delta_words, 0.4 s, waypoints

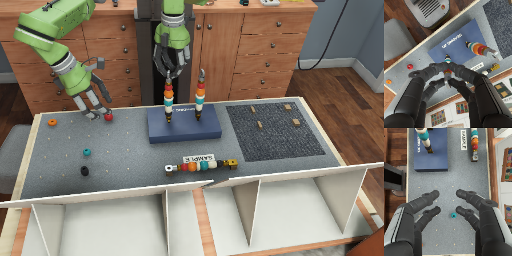R -218 576 637, 42 90 6, 16 0 -99, 30, tips 18 -23 147, 18 23 147, -18 23 146, -18 -23 147. L -29 521 751, 0 100 0, 90 0 -43, 0, tips 18 7 146, 18 -6 146, -18 -10 147, -18 10 147. Base. Camera 757, 4 71 70, 100 -6 0

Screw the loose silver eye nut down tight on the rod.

R right 0 close 1t500500500i500500500m500500500r500499500 L right 10 down 1 near 13 cw 54t500498499i500503499m500506498r500493498 B500500500
